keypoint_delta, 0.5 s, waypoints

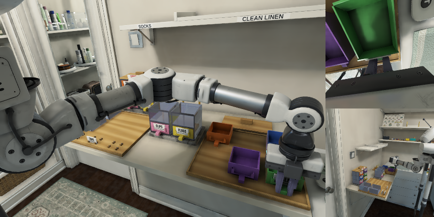R 293 433 373, 0 100 0, 90 0 -45, 15. Base. Camera 456, -3 42 91, 100 8 0

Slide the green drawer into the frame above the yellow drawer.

R490460501514500491486500505 B500500500
